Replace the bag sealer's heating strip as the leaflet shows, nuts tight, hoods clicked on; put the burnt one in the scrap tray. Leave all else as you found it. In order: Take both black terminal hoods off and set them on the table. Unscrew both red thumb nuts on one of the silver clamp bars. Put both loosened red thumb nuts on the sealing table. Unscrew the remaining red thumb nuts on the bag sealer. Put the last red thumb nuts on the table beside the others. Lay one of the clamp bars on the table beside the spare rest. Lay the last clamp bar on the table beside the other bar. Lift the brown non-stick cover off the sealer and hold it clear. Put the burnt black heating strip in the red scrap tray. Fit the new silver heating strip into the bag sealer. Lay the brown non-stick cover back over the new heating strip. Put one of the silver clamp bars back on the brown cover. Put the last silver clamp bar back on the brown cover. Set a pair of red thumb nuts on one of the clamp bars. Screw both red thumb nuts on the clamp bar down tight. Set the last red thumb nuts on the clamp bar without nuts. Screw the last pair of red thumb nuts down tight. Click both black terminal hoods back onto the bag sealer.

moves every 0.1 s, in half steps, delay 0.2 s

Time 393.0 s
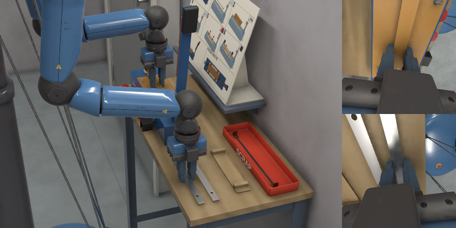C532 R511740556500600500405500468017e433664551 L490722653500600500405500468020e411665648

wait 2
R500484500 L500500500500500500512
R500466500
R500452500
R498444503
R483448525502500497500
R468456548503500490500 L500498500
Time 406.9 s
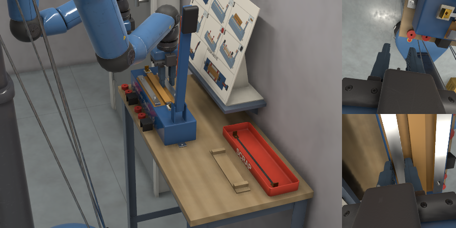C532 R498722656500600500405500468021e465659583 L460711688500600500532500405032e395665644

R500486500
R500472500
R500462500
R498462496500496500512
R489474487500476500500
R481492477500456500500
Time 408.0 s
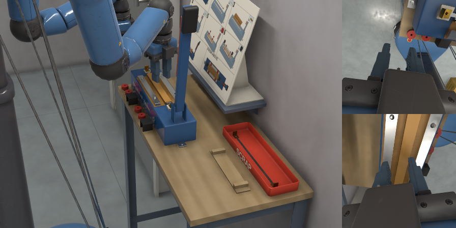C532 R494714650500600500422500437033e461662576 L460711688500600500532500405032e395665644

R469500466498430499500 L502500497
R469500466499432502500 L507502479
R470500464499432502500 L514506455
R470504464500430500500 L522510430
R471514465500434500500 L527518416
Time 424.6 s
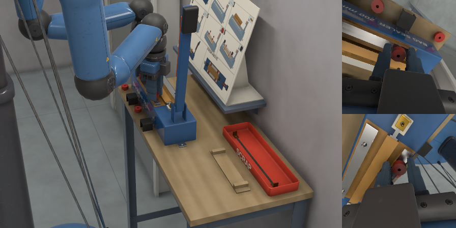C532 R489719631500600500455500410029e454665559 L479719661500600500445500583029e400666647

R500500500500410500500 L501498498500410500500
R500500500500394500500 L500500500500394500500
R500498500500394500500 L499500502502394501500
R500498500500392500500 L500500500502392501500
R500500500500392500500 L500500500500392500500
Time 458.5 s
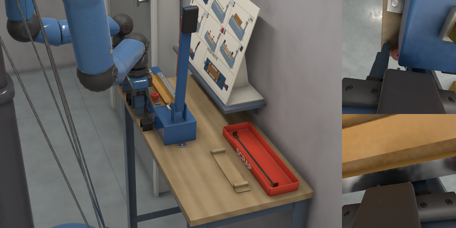C532 R475739643500600500528500404034e455664568 L462739680500600500529500404033e393665643

hold
hold
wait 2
R500478500 L500478500
R500454500 L500454500
R500430500 L500430500
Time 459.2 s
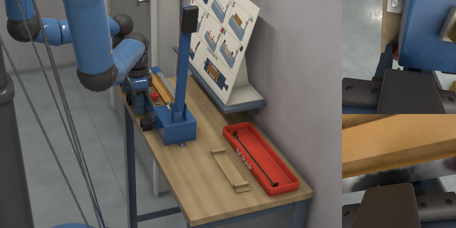C532 R475739643500600500528500404023e455664568 L462739680500600500529500404023e393665643

R498414499 L498414499
R498412499 L501412498
R501424498500496500500 L503424499500498500500
R510456499500476500500 L512454495500490500500
R518486497498452499500 L523484492499484502500
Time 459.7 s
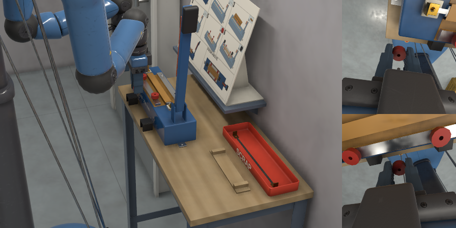C532 R475720643500600500528500404023e454664566 L462720680500600500529500404023e391665643

R524498495498436499500 L528498491499482502500
R526500494500428500500 L529500489500480500500
R527498493500424500500 L529500486501480498500
R527498493500424500500 L528498488500480500500
R526498494500424500500 L530498487500478500500
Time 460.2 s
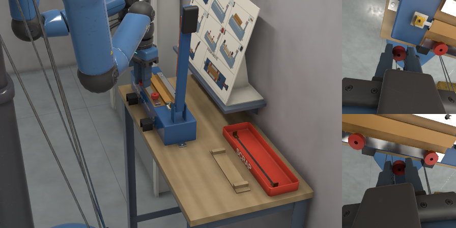C532 R480714642500600500573500432023e455664566 L468714677500600500544500410023e396665645

R526498494500426500500 L533498487500476500500
R526498494500424500500 L536498486498476499500
R527500493500424500500 L534498485498476499500
R527500493499424497500 L534498485501476498500
R526498494499424497500 L533498487500474500500
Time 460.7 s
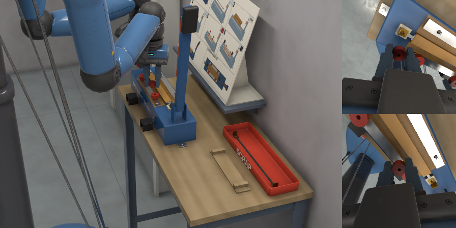C532 R488714640499600500600501497023e457664567 L477714674500600500563500422023e402666648

R526498494500424500500 L533498487500476500500
R527498493500424500500 L533498487500476500500
R526498494500424500500 L534498485500476500500
R526498494500426500500 L531500486498476499500
R525500493500426500500 L525500489499482497500
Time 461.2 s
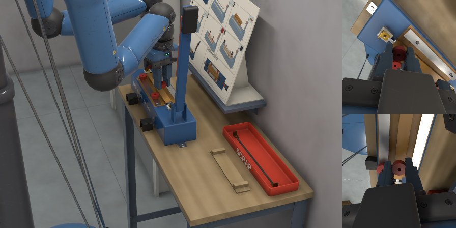C532 R495714638500600500577500564023e458664568 L487714670500600500579500439023e409665649

R526500492500424500500 L518502492500486500500
R526498494501424498500 L515504495500490500500
R524498495501430498500 L512504495500492500500
R518506497500446500500 L510504494500492500500
R514512496500464500500 L512504495500492500500
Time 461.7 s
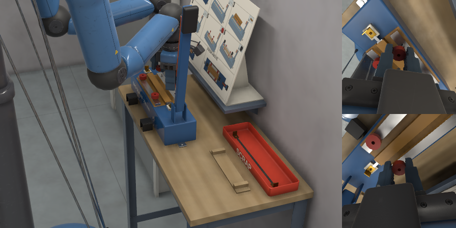C532 R503713636500600500517500599023e461663568 L492714667500600500587500451023e415664650

R506508497500484500500
hold
hold
R497500501
R497500501500498500500
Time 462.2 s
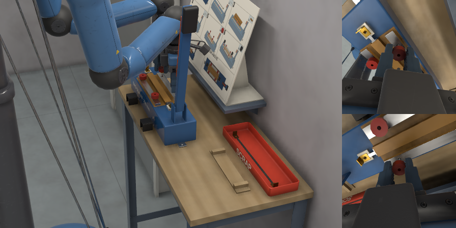C532 R505715636500600500494500600023e462663569 L494715666500600500589500455023e417664650

R500504500 L500504500
R500510500 L500510500
R500516500 L500516500
R500516500 L500516500
R498512499 L500512500
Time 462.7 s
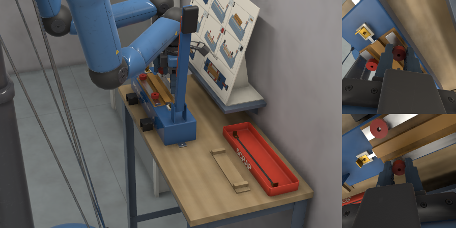C532 R505717636500600500493500600023e461663569 L494717667500600500589500455023e416664650

hold
hold
R498504499500546500500 L500504500500544500500
R498504499500590500500 L500502500500590500500
R498504499500606500500 L500502500500606500500
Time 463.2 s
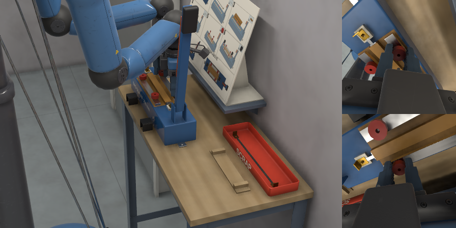C532 R505718636500600500498500600023e461663569 L494718667500600500587500451023e416664650

R498504499500608500500 L500502500500608500500
R498504499500608500500 L500502500500608500500
R498502499500608500500 L500502500500608500500
R498502499500608500500 L500502500500610500500
R498502499500610500500 L501502498500610500500
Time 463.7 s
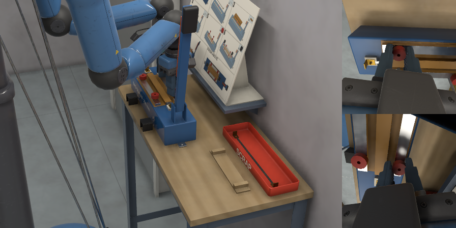C532 R505718636500600500583500556023e461663569 L494718667500600500507500400023e416664650

R498502499500608500500 L501502498500608500500
R498502499500608500500 L501502498500608500500
R500502500502608501500 L499502497500608500500
R498502499502608501500 L499502497498610499500
R498502499500610500500 L499502497500610500500
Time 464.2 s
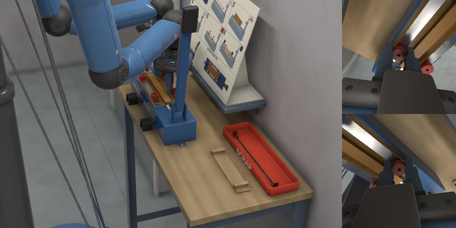C532 R505718636500600500591500459023e461663569 L494718667500600500419500441023e416664650

R498502499500608500500 L499500497500608500500
R500502500500608500500 L499500497500608500500
R500500500500608500500 L498500499500608500500
R500500500500610500500 L498500499499610502500
R500500500500602500510 L498500499499602502510
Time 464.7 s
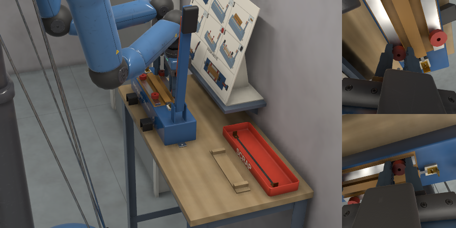C532 R505719636500600500523500403023e461663569 L494718667500600500404500529023e416664650

R500500500500562500506 L498500499500564500506
hold
hold
R500500500500500500500
hold
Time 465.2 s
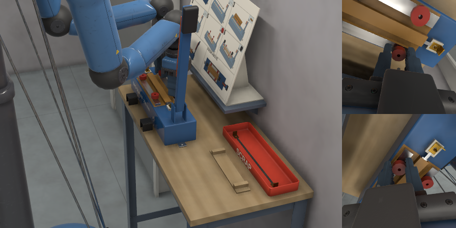C532 R505719636500600500456500410024e462663569 L494719667500600500445500583027e416664650

R498500499500492500500 L500500500500492500500
R498500499500454500500 L500500500500456500500
R500500500500416500500 L500500500500414500500
R500500500500398500500 L500498500500396500500
R500500500500392500500 L501498498500394500500
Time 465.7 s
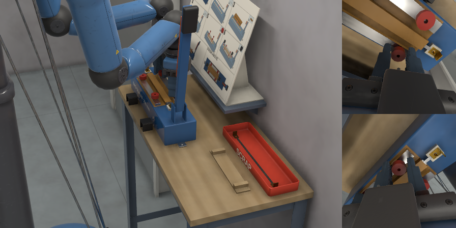C532 R505719636500600500478500402029e461663569 L494719667500600500427500568029e416664650

R500500500500392500500 L501500498500392500500
R500498500500394500500 L500500500500392500500
R500498500500394500500 L500500500500394500500
R500500500500392500500 L500500500500394500500
R500500500500392500500 L500500500500392500500
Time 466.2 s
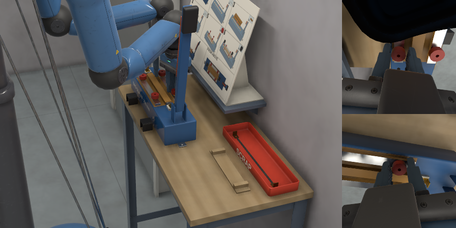C532 R505719636500600500571500429029e461663569 L494719667500600500404500474029e416664650

R498500499500392500500 L500498500500392500500
R498500499500394500500 L498498499500394500500
R500500500500394500500 L498500499500394500500
R500500500500394500500 L500500500500394500500
R500498500500392500500 L500500500500392500500
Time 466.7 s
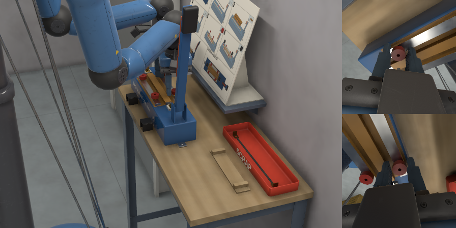C532 R505719636500600500599500514029e461663569 L494718667500600500462500407029e416664650

R500498500500392500500 L500500500500392500500
R500500500500394500500 L500500500500394500500
R500500500500394500500 L500500500500394500500
R500500500500400500500 L500500500500400500500
R500500500500438500500 L500498500500438500500
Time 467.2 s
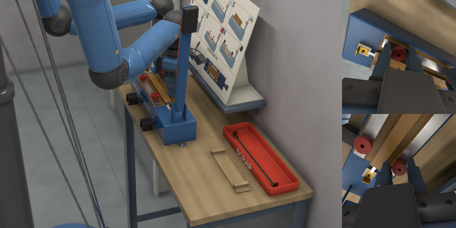C532 R505719636500600500531500595029e461663569 L494719667500600500567500425029e416664650

R500500500500478500500 L500498500500478500500
hold
R500498500500500500484 L498500499500500500484
hold
hold
hold
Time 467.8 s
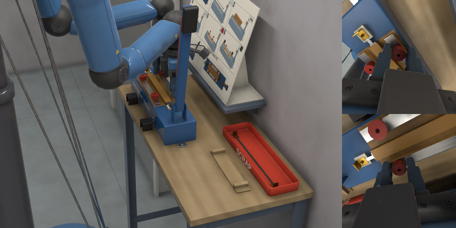C532 R505719636500600500493500600029e462663569 L494719667499600500590501456029e416664650

hold
hold
hold
hold
hold
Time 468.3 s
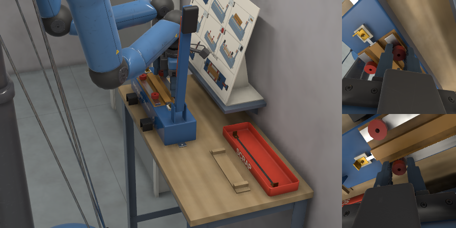C532 R505719636500600500493500600029e462663569 L494719667499600500590501456023e416664650

hold
R498500499500508500500 L500500500500508500500
R498500499500546500500 L500500500500546500500
R498500499500586500500 L500500500498586499500
R498500499500604500500 L500500500498604499500
R498500499500606500500 L500500500500606500500
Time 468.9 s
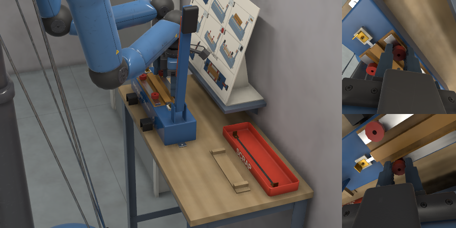C532 R505719636500600500508500600023e462663569 L494719667499600500582501443023e416664650

R500500500500608500500 L500500500500608500500
R500500500500608500500 L500500500498608499500
R500500500500608500500 L500500500498606499500
R500500500500606500500 L501500498500606500500
R500500500500606500500 L501500498500608500500
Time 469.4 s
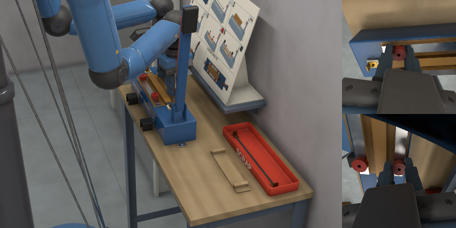C532 R505719636500600500588500547023e461663569 L494719667500600500496500400023e416664650

R500500500500608500500 L501500498498608499500
R500500500500608500500 L501500498500608500500
R500500500500606500500 L499500497500606500500
R500500500500606500500 L499500497499606502500
R500500500500608500500 L499500497499608502500
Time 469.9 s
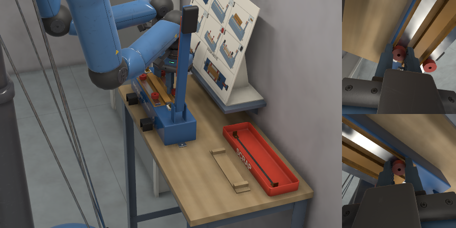C532 R505719636500600500586500449023e461663569 L494719667500600500413500451023e416664650

R500500500500608500500 L499500497500608500500
R500500500500608500500 L499500497500608500500
R500500500500606500500 L499500497499608502500
R500500500500600500510 L498500496499600502510
R500500500500562500506 L497500498500562500506
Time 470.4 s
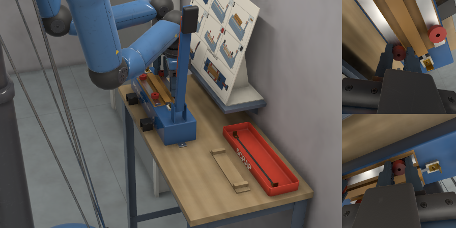C532 R505719636500600500502500400023e461663569 L495719667500600500412500548023e416664650

R500500500500522500500
hold
hold
hold
hold
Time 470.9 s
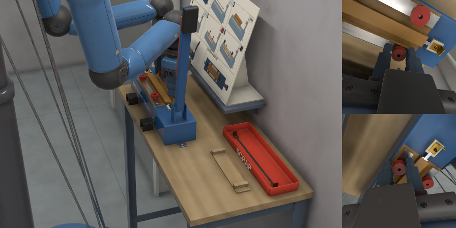C532 R505719636500600500455500411033e461663569 L494719667500600500445500583031e416664650

hold
hold
R498500499500454500500 L500500500500456500500
R498500499500410500500 L500498500500410500500
R500500500500394500500 L500498500500394500500
R500500500500394500500 L500500500500394500500
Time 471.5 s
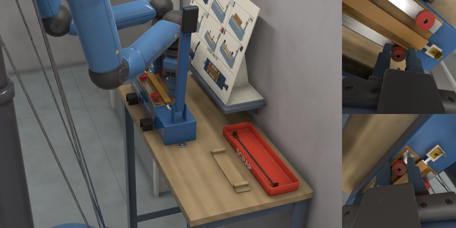C532 R505719636500600500478500402029e461663569 L494719667500600500427500568029e416664650

R500498500500394500500 L500500500500392500500
R500498500500392500500 L501500498500392500500
R500500500500392500500 L501500498500394500500
R500500500500392500500 L500500500500394500500
R500500500500392500500 L500498500500392500500
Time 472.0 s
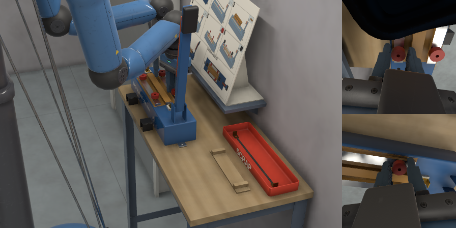C532 R505719636500600500571500430029e461663569 L494719667500600500403500474029e416664650

R500500500500394500500 L500498500500392500500
R500500500500394500500 L500500500500394500500
R500498500500394500500 L500500500498394499500
R498498499500392500500 L500500500498392499500
R498500499500392500500 L497500501500392500500
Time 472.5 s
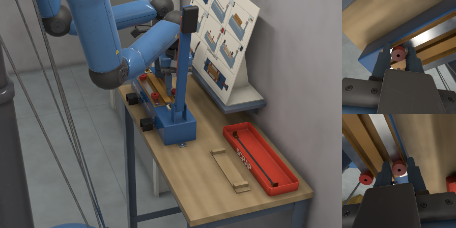C532 R505719636500600500597500523029e461663569 L494719667500600500471500404029e416664650

R500500500501392498500 L498500499500392500500
R500500500501394498500 L500498500500394500500
R500500500500394500500 L500498500500394500500
R500500500500400500500 L500500500500400500500
R500498500500438500500 L500500500500438500500
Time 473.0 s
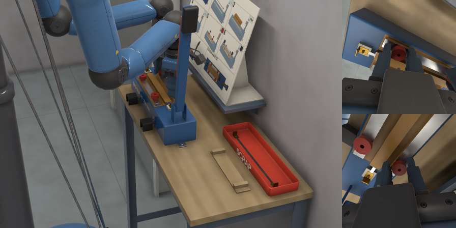C532 R505719636500600500531500595029e461663569 L494719667500600500566500425029e416664650

R498500499500478500500 L500500500500478500500
R500500500
R500500500500500500484 L500500500500500500484
hold
hold
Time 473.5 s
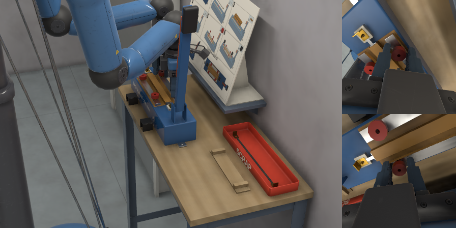C532 R505719636500600500493500600029e461663569 L494719667500600500590500456029e416664650

hold
hold
hold
R500498500500508500500 L500498500500508500500
R500498500500546500500 L500498500500546500500
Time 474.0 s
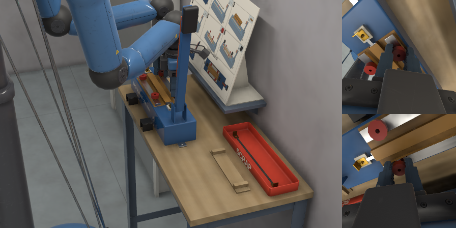C532 R505719636500600500493500600023e461663569 L494719667500600500590500456023e416664650

R500498500500586500500 L500498500500586500500
R500498500500604500500 L500498500500604500500
R500498500500606500500 L500498500500606500500
R500498500500608500500 L500498500500606500500
R500498500500608500500 L500498500500608500500
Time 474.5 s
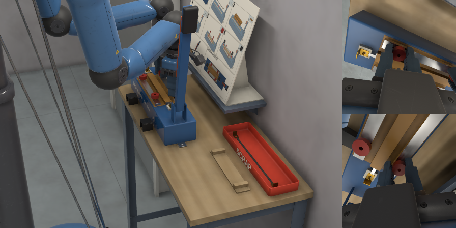C532 R505719636500600500554500584023e461663569 L494719667500600500545500411023e416664650

R500498500500606500500 L500498500500608500500
R500498500500606500500 L498498499500606500500
R500498500500608500500 L498498499500608500500
R498498499500608500500 L498498499500608500500
R498498499500608500500 L498498499500606500500
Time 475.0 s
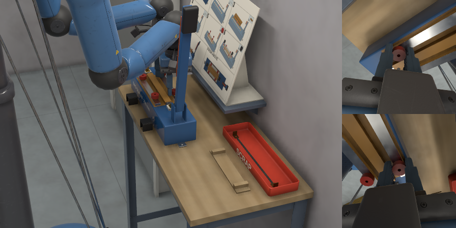C532 R505719636500600500600500498023e461663569 L494719667500600500448500414023e416664650

R498498499500608500500 L498498499500606500500
R498498499500606500500 L498498499500608500500
R498498499500606500500 L498498499500608500500
R498498499500608500500 L498498499500608500500
R498498499500608500500 L498498499500606500500
